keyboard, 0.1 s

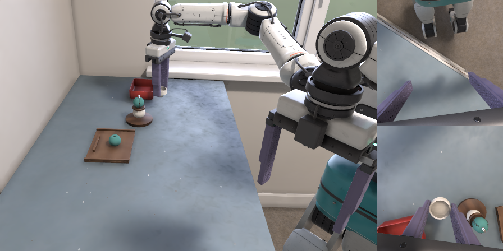R -70 475 1028, 0 100 0, -37 0 -93, 45. L 202 361 394, 0 100 0, 68 0 -73, 128. Base. Camera 555, 3 51 86, 100 -6 0

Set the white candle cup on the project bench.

R> f14 e2 x10
